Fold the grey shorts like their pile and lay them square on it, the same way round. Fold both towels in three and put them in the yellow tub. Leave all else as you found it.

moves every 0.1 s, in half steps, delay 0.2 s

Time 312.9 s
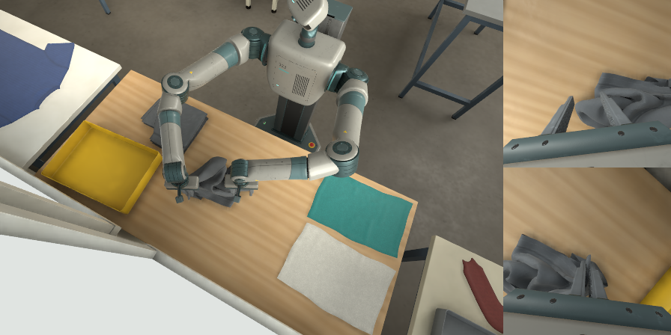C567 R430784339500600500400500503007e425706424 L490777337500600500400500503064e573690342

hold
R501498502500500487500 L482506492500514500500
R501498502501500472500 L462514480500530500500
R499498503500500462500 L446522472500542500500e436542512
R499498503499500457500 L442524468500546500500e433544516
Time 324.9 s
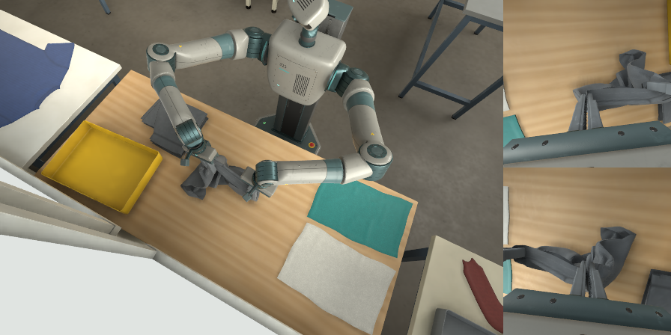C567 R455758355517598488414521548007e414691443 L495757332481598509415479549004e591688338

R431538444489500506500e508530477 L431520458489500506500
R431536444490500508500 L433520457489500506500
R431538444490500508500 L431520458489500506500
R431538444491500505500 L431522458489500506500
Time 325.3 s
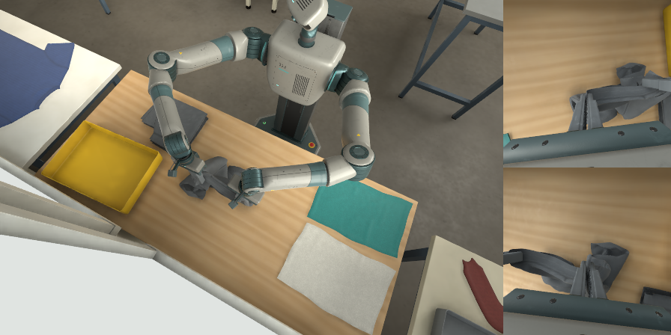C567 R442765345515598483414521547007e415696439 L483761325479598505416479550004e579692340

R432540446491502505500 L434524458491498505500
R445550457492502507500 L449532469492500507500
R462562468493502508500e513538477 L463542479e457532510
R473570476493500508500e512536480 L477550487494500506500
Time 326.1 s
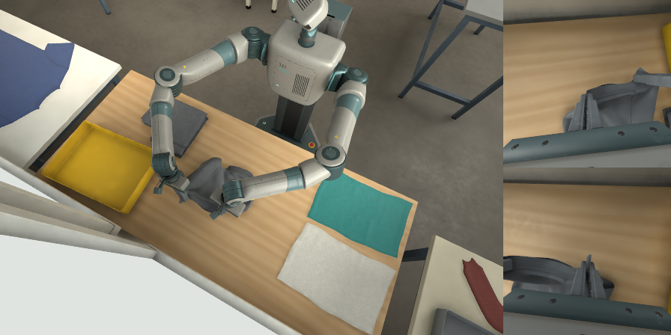C567 R424786330508597475413518545007e418709432 L465776315474597497417479551004e564702343

R494522494497500504500e508522486
L503502501
L504498503
hold
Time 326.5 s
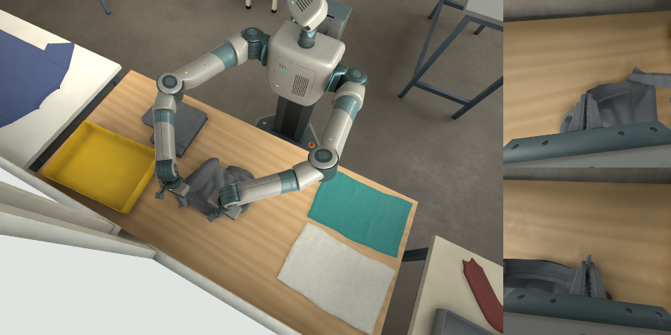C567 R422793328505596474413517545007e418712431 L463780314474596496417480551004e562704343

hold
hold
hold
L502496504
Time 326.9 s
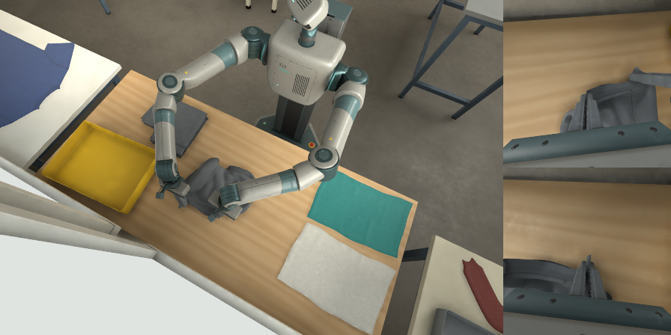C567 R422793329505596474413517546007e418713431 L463781314474596496417479551004e562705343

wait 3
R501498502500500500540
R501498502500500500540
R503498501500500500540
R503498501500500500517
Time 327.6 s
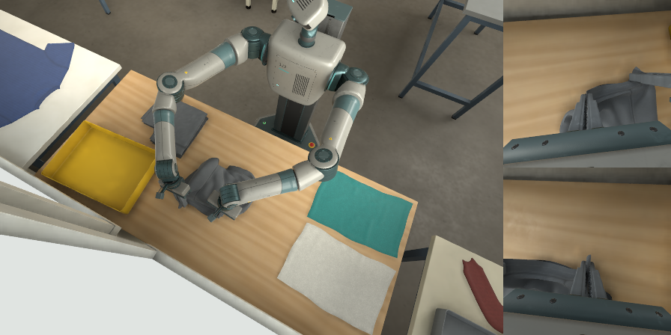C567 R422793329505596474413517545047e418713431 L463780314474596496417479551004e562705344

hold
hold
hold
hold
R500468512503500501500 L518500495
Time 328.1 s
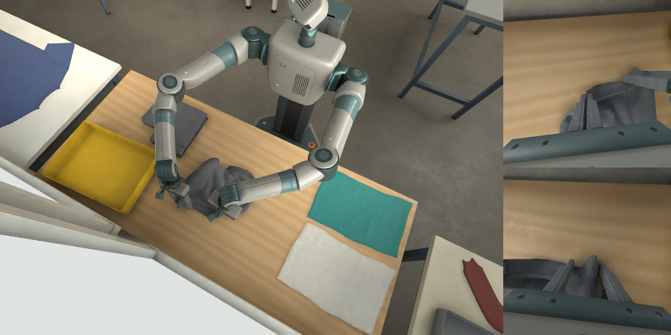C567 R422793328505596474413517545064e419713431 L463780314474596496417479551004e562705344

R496440518505500502500 L534500488
R493414524507500501500 L549502482
R494410526509500500500 L554502482
R494410526509502500500e507452501 L553502480
R494412526509502500500 L553504480
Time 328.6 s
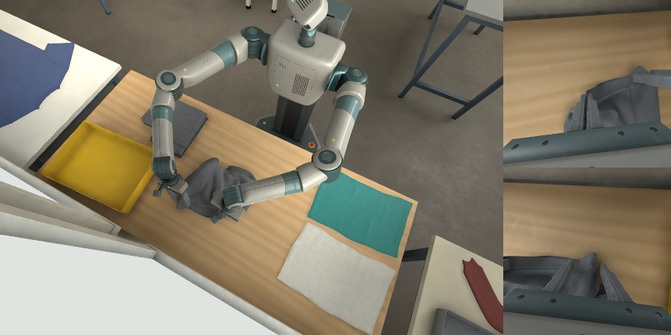C567 R420781332505597477413515546064e418707433 L469781311473596496417479551004e568705341

R502424529509500500500 L561504478
R508434532507500501500 L571506475e556500485
R515444533508500502500 L577508474e558502485
R517446532 L577508474
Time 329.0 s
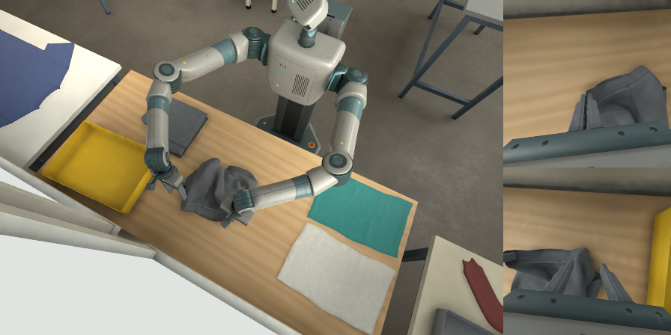C567 R420768336505598482413513547064e418699435 L479782307473596496417479551004e577705338

R517448532506500503500 L577508474
R517448532505500502500 L577510474
R515448533507500501500 L577510474
R516450530507502501500 L573508476
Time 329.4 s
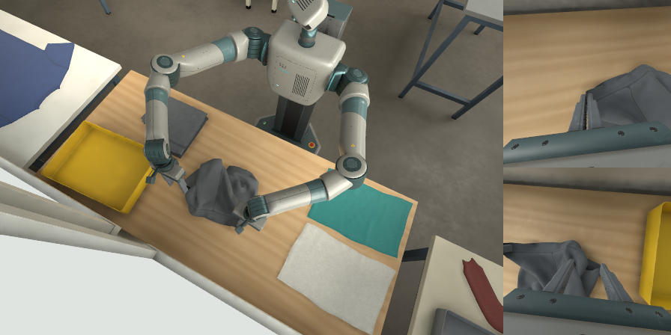C567 R422760341503599484413510548064e417693438 L490784302473596496417479551004e589705335

R512464523 L552504483
R508480514503500501500 L527502492
hold
hold
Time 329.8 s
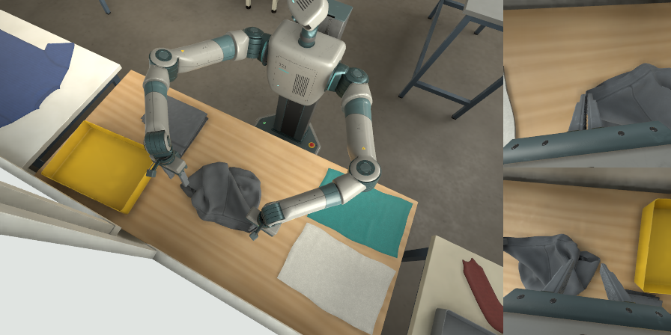C567 R425753345503599488413508549064e417689439 L501785298473596496417479551004e597707334

hold
L503496501
R503498501
L507482496e496490502
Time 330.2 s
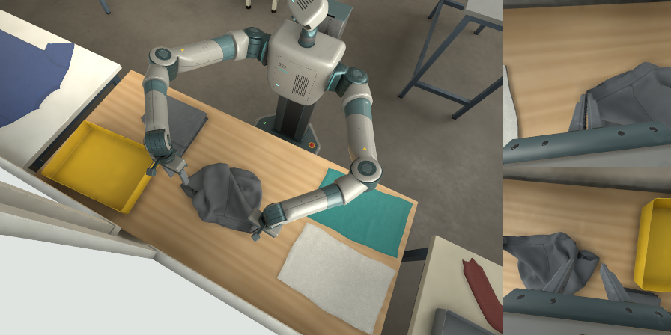C567 R425753345503599488413508548064e417689439 L501786298474596496417479551004e597707334

L513456491499500503500
L522432481
L527418478500500504500
L527416478500500504500
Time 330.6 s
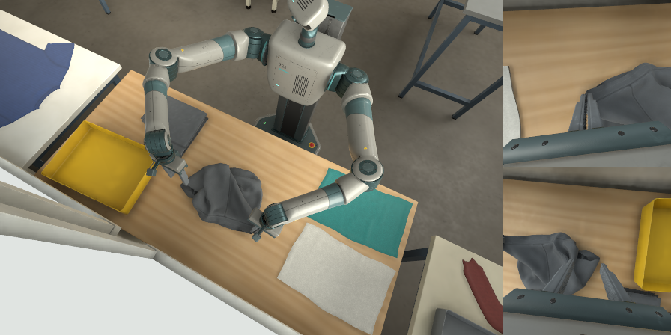C567 R425753345503599488413508548064e417689439 L503780296473596496417479551004e599704334

L527416478498500505500
L527416478e512466505
L527416478499502503500e511464508
L526414477500502504500
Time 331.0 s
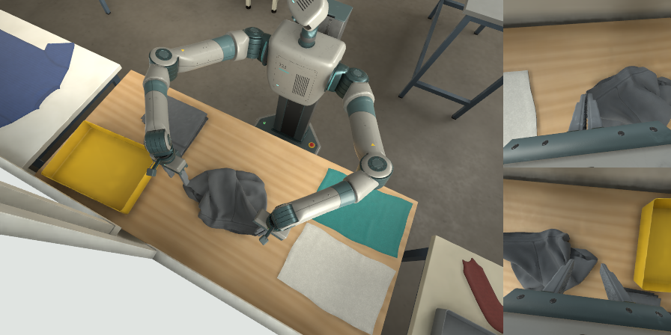C567 R425753345503599488413508548064e417689439 L507768292470595495417477551004e604698335

L527416478
L522430481
L515458490
L505482497498500501500
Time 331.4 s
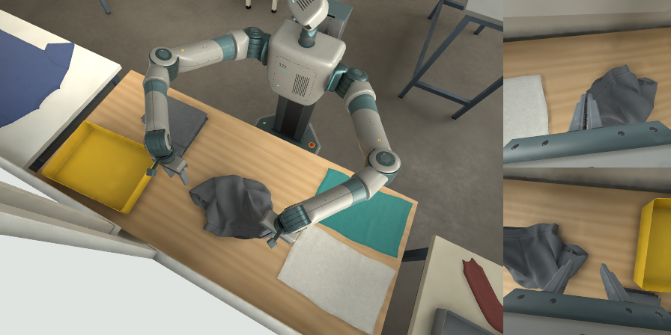C567 R425753345503599488413508548064e417689439 L512752288468595496418475552004e606693336

hold
hold
hold
hold
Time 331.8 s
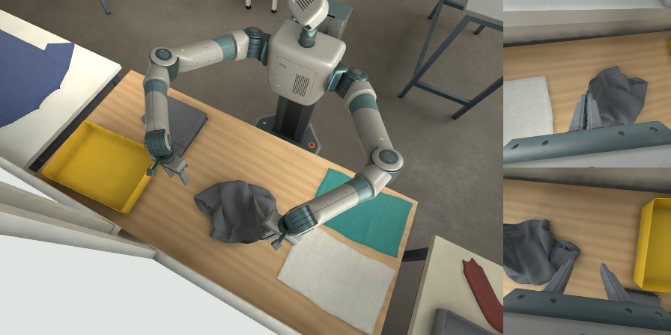C567 R425753345503599488413508548064e417689439 L512750287468595495419475552004e607692336

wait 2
R519510476495498503500
R538522449490494508500e530508459
R554534427488492511500e544514442
R555536422488492511500e547518440
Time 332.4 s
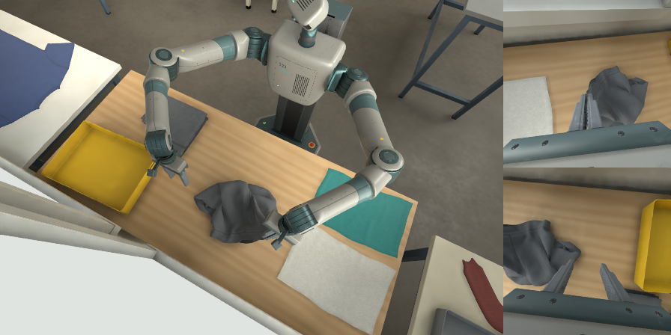C567 R428755340501599485412508547064e419690437 L512750287468595495418475552004e607692336

R555536422486492512500e547524440
R555536422485492510500e548526442
R556534424485492510500e553524442
R554534423485490510500
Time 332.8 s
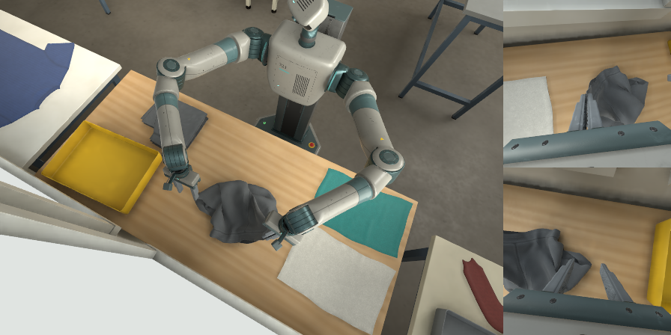C567 R436761328496598479410505542064e426692427 L512751287468595495418475552004e607692336

R555534422485490510500
R554536423486490512503
R555534422484492513500
R555536425485492510500
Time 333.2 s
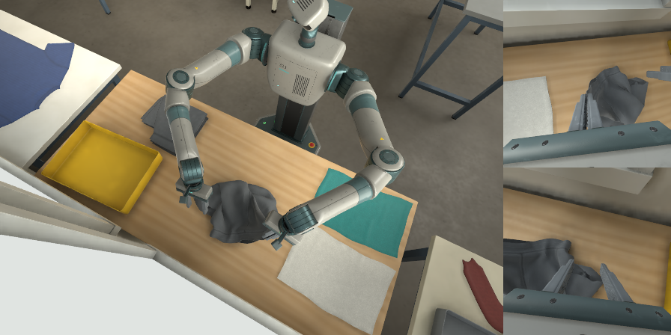C567 R445767314491595471407502537065e435696417 L512751287468595495418475552004e607692336

R547546436e564540451
R536558449493498504500
R527566458
R525568462
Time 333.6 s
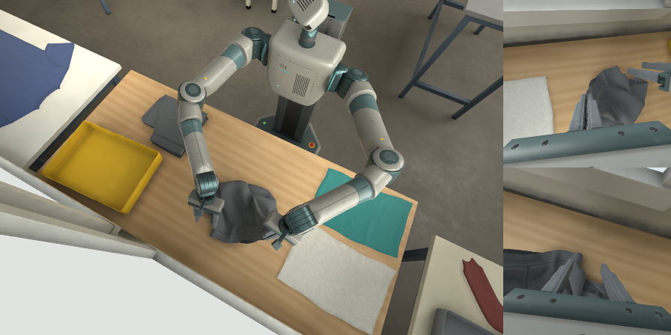C567 R454777300487593465406500534067e445702409 L513751287468595495418475552004e607692336

R516560475
R508552486
R503542496
R498540501
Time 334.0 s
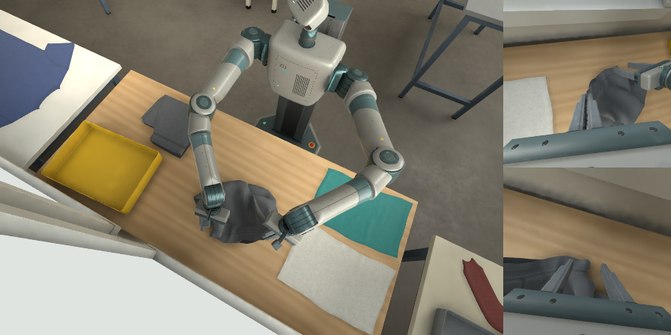C567 R457787296487593465406499534067e452711404 L513751287468595495419475552004e607692336

R498540501
R501540502
R501526502
hold
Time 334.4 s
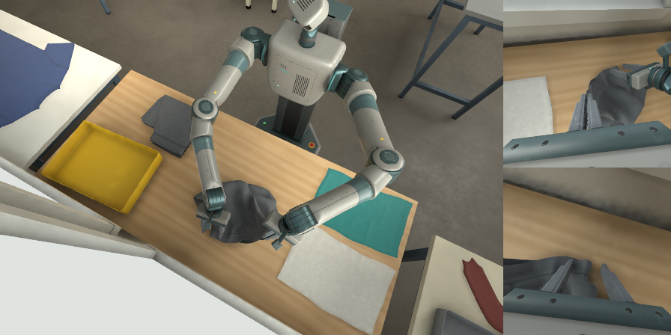C567 R456794295487593465406500534067e454716403 L512751287468595495419475552004e607692336

R500506504
hold
hold
R500506504501500502478
L499496503
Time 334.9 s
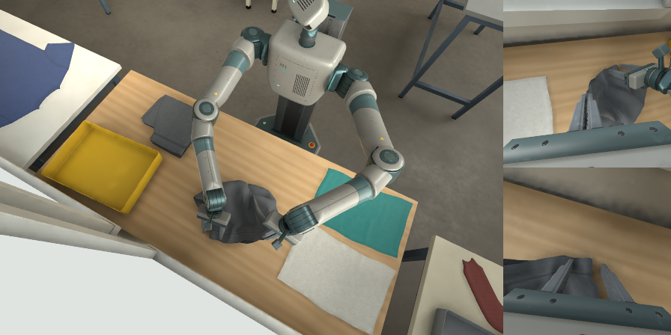C567 R456795295487592464406500534067e454717403 L513750287468595495419475552004e606692336

hold
hold
R497506504503500501497
hold
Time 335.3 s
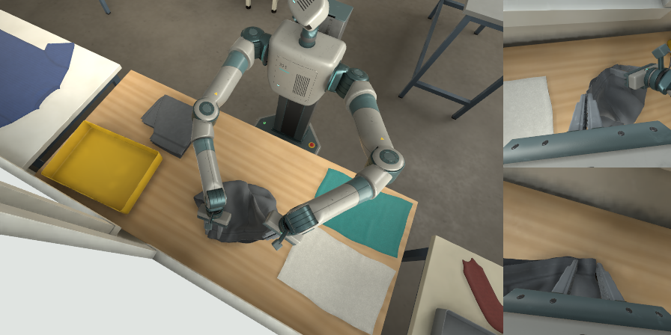C567 R457795295487592464406500534045e454717403 L513750287468595495419475552004e607692336

R497506504501500502490
R498506505501500502490
R497506506501500502490
hold
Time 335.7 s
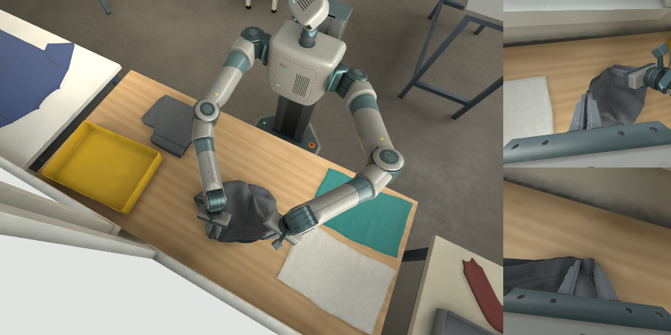C567 R457795295487593464406500534032e454717402 L513750287468594495419475552004e606692336

R497506506500500500497
hold
R498506505501500502490
R498506505501500502490
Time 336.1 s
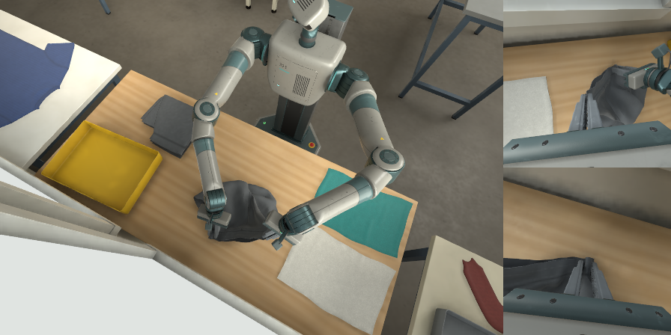C567 R457795295487592464406500534020e453717403 L513750287468594495419475552004e606692336

R497506504501500502494
R497506504502500499494
hold
hold
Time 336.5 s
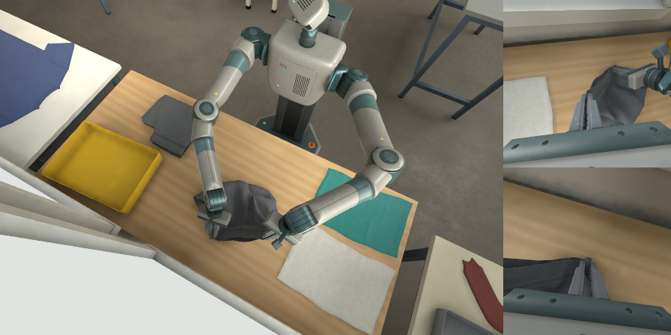C567 R457795295487592464406500534006e454717403 L512750287468594495419475552004e606692336

R498506505501500502500
R498506505501500502490
hold
hold
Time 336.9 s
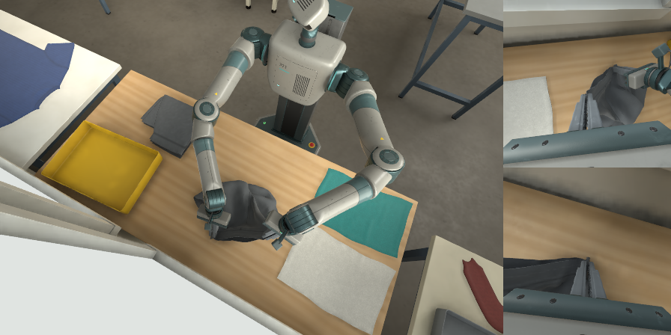C567 R457795295487593464406500534005e454717403 L512750287468594495419475552004e606692336

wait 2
R497478520501502497500e488482507 L502498508e495504498
R497450536502502495500e468458517 L504500511499500498500e500496500
R496424548502504492500 L507500517498500496500e503496501
R498410551504504491500 L506496519498500496500
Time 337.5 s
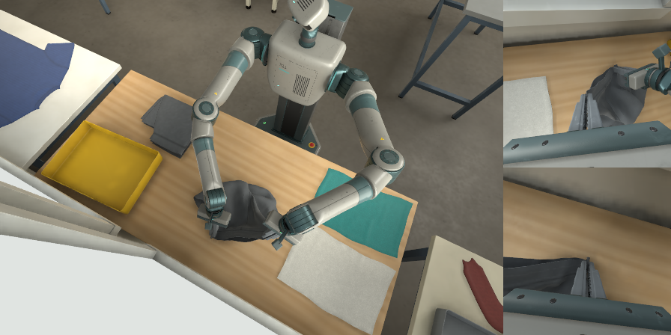C567 R456791298488593465406501535005e451714404 L513751288468595495418475552004e607692336

R499410553504504491500 L506496519498500496500
R500412550504504491500 L507498517498498496500
R498414551504504491500 L507500517498498496500
R499414553504506491500 L507498521498500496500
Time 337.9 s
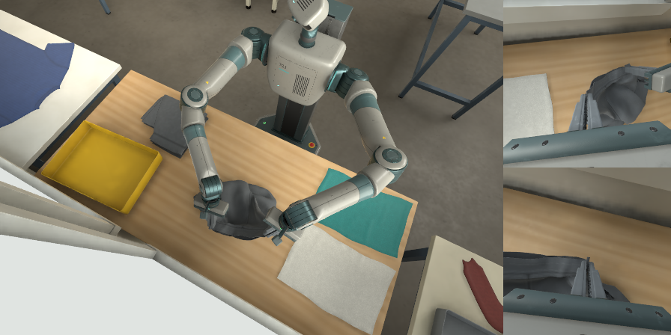C567 R457776306492594466407505537005e442703410 L514751290470595493417478552004e609691336

R501422568505506493500e462450539 L503488539500500496500
R502430583505504493500e455446547 L500478559500500496500
R503436597506502494500 L499470573500500496500
R503438601508502493500 L500466580500500496500
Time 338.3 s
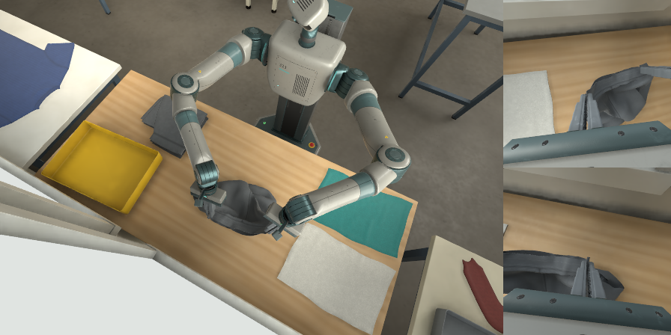C567 R457765315494595468409508540005e435693418 L515750295472596493417480552004e611688337

R503440601508504493500 L498466581
R504442600508504493500 L497466579503500496500e503470510
R504440600506504494500 L497466579503500496500e500466512
R504440600506504494500 L497466579502500495500
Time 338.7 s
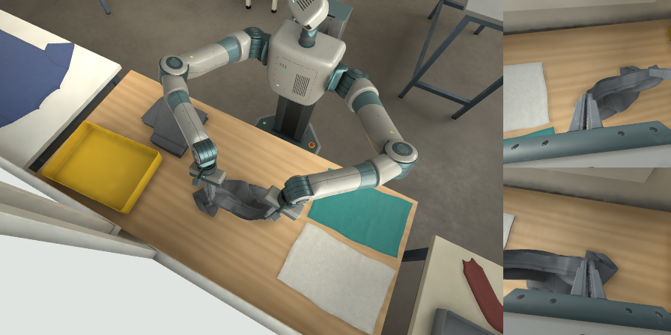C567 R458753334497596472410510542005e426685430 L515744310474596492416482552004e614683339

R504440600506504494500e466464562 L498466581
R504440600508504493500e468466563 L500466580500500496500
R504440600508504493500e471466564 L500468580
R504440600508504493500e472470565 L499466578500500496500
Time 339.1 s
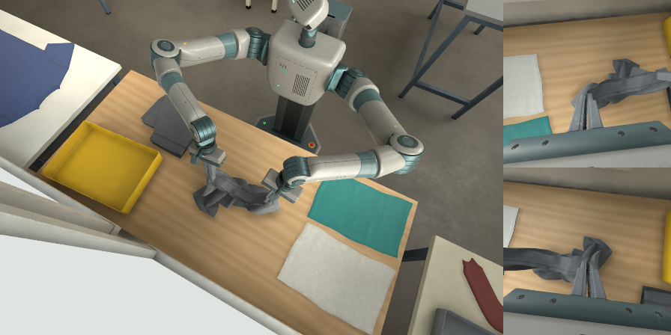C567 R459743351500597474411512544005e419678442 L515738323477597492416484551004e615677341

R504440600506502494500e474472564 L499468578
R506442595506502494500e476476561 L499468573502498495500
R505458568504502495500e486484542 L502478554
hold
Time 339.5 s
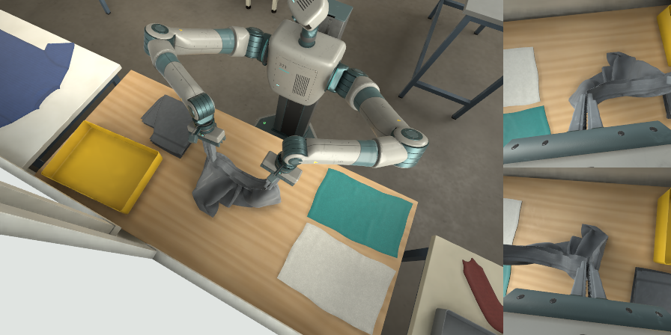C567 R460734367502597477412513546005e415673454 L515733336479597492415486551004e615671344

hold
hold
hold
hold
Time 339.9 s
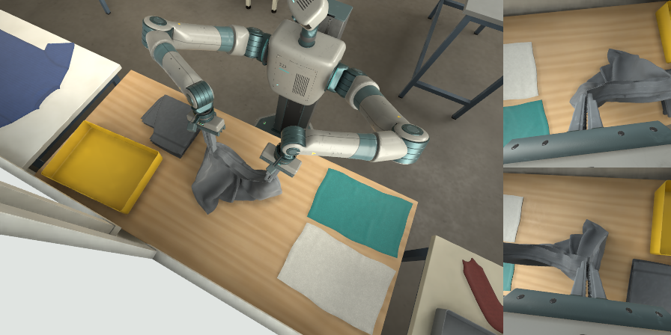C567 R460732369503597478413513547005e414672457 L515732338480598493415486550004e614670344

R500494504 L500494504
R500488504e500494496 L499488503e496494497
R501480502e500484496 L501480502e496484497
R501468502e502472495 L501468502e496472497
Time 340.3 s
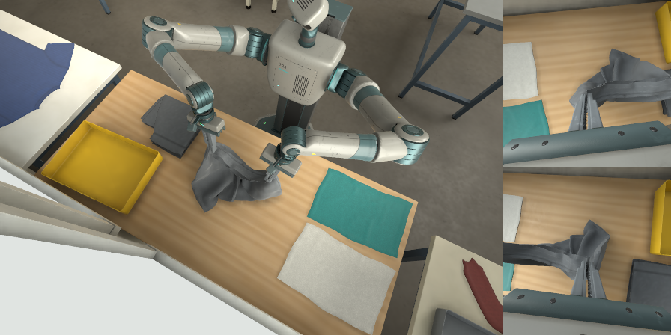C567 R460732369503597478413513547005e414671457 L515732338480598492415486551004e614670344

R501458502e502464495 L502458504e497462499
R502446504e502456495 L502446504e497456499
R502436504e502450495 L501436502e497450499
R502436504e502446495 L501436502e497448499
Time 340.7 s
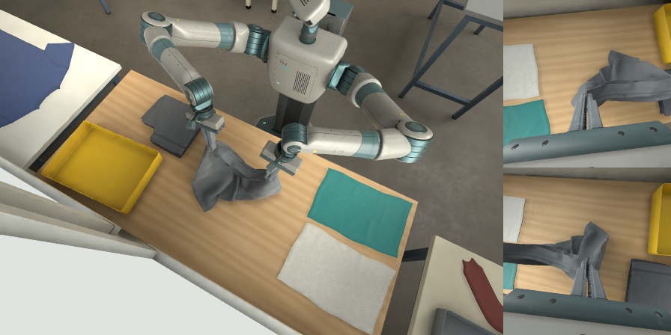C567 R460724369503597478413513547005e414665457 L515724338480598492415486551004e614663344

R501438502e502446495 L501440502e497446499
R501440502e502446495 L501442502e497446499
R501442502e502448495 L501442502e497448499
R501446502e502450495 L501444502e497450499
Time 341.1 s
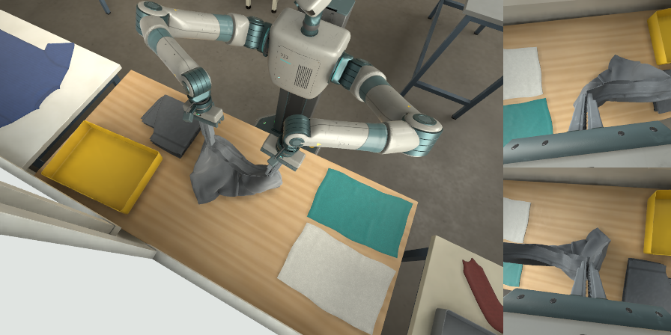C567 R460714369503597478413513547005e414655457 L515714338480598492415486551004e614654344

R502446504e502452495 L502444504e497452499
R502448504e502452495 L502448504e497452499
R502448504e502452495 L501448502e496454497
R501450502e502452495 L503450501e496454497
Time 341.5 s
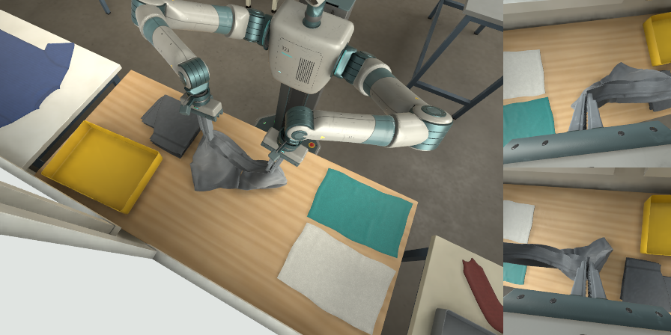C567 R460705369503597478413513547005e414647457 L515705338480598492415486551004e614645345

R501446502e502452495 L501446502e496452497
R501446502e502452495 L501448502e497452499
R502448504e502454495 L502448504e496452497
R502446504e502452495 L502446504e496452497
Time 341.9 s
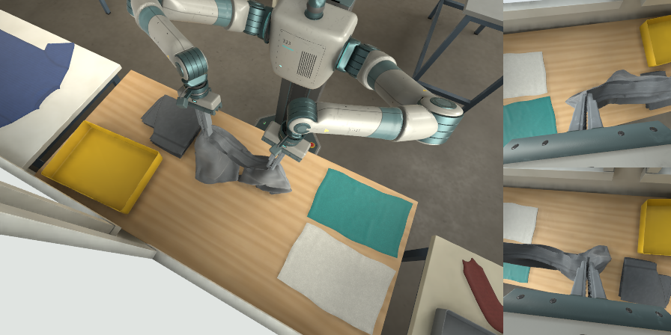C567 R460697369503597478413513547005e414638457 L515697338480598492415486551004e614636345

R502448504e501452493 L502448504e498452496
R501442502e502448495 L501444502e496450497
R501444502e502450495 L501444502e496450497
R501444502e502450495 L501444502e497450499
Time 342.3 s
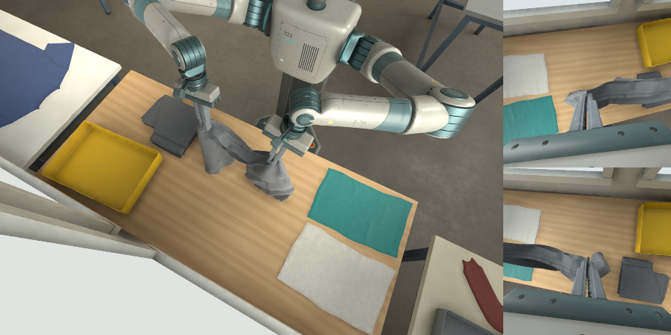C567 R460689369503597478413513547005e414629457 L515689338480598492415486551004e614627344

R502448504e502452495 L502446504e497452499
R502448504e502454495 L502448504e497452499
R502450504e502454495 L502448504e496454497
R502448504e501454493 L503448501e496454497
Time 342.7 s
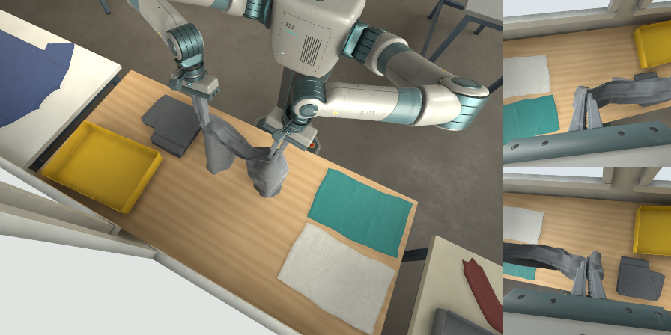C567 R460679369503597478413513547005e414620457 L515679338480598492415486551004e614618345

R501448502e501452493 L501448502e496452497
R501450502e501452493 L501452502e496452497
R502458504e499454494 L502458504e497454495
R502468504e499466494 L502468504e498466496
